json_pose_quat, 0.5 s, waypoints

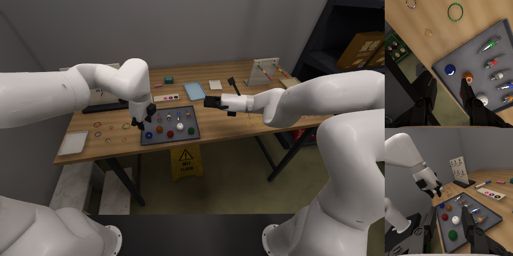R 539 -79 182, 16 99 -4, 93 -17 -34, 47. L 478 208 119, 5 13 -99, 91 -42 -1, 45. Camera -24 0 644, 66 0 -75, -1 -100 0
{"right": {"position": [0.539, -0.079, 0.182], "rotation": [0.532, -0.623, -0.365, -0.442], "gripper": 0.047}, "left": {"position": [0.478, 0.208, 0.119], "rotation": [0.039, -0.840, -0.539, -0.056], "gripper": 0.045}}

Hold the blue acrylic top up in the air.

{"right": {"position": [0.540, -0.080, 0.181], "rotation": [0.533, -0.622, -0.359, -0.448]}, "left": {"position": [0.481, 0.209, 0.105], "rotation": [0.040, -0.822, -0.565, -0.058]}}
